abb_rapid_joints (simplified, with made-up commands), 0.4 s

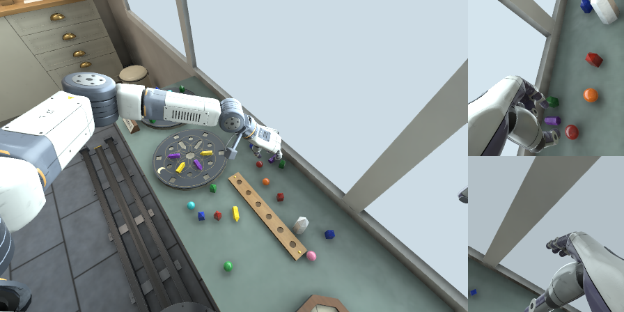R joints 94 20 -65 84 57 -97 54, 641 -63 395, 0 0 -100, 100 0 0, 96, tips 15 -12 123, 21 106 124, 4 106 125, -13 107 122, -28 104 102. L joints 65 59 -84 88 83 -32 -27, 620 295 64, 22 10 -97, -64 77 -7, 23, tips 15 -19 124, 15 -72 125, 6 -43 73, -10 -40 65, -21 -39 59. Torso joints 719. Camera 276 11 632, 35 49 -79, 81 -59 -1
T_ROB_R: MoveAbsJ [93.5,20.4,-65.0,83.8,57.5,-97.0,54.3], v10, fine, tool0;
T_ROB_R: g_MoveTo 96.0;
T_ROB_R: Set_thumb [14.9,-12.0,123.1];
T_ROB_R: Set_index [21.1,105.6,124.2];
T_ROB_R: Set_middle [3.9,106.3,125.3];
T_ROB_R: Set_ring [-12.6,106.7,121.6];
T_ROB_R: Set_little [-28.1,104.4,102.2];
T_ROB_L: MoveAbsJ [65.4,58.6,-84.3,88.1,82.6,-31.6,-27.3], v10, fine, tool0;
T_ROB_L: g_MoveTo 23.4;
T_ROB_L: Set_thumb [15.4,-19.4,124.1];
T_ROB_L: Set_index [15.4,-72.4,124.9];
T_ROB_L: Set_middle [6.0,-43.2,73.2];
T_ROB_L: Set_ring [-9.5,-40.2,64.8];
T_ROB_L: Set_little [-21.3,-39.1,58.5];
Set_torso [719.1];

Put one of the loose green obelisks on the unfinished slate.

T_ROB_R: MoveAbsJ [93.5,20.4,-65.0,83.9,57.5,-97.0,54.4], v10, fine, tool0;
T_ROB_L: MoveAbsJ [64.8,48.9,-79.9,74.3,98.1,-37.0,-53.2], v150, fine, tool0;
T_ROB_L: g_MoveTo 23.8;
T_ROB_L: Set_thumb [14.5,-19.9,124.0];
T_ROB_L: Set_index [15.4,-73.9,124.9];
T_ROB_L: Set_middle [6.1,-43.5,74.1];
T_ROB_L: Set_ring [-9.6,-40.3,65.4];
T_ROB_L: Set_little [-21.2,-39.1,59.4];
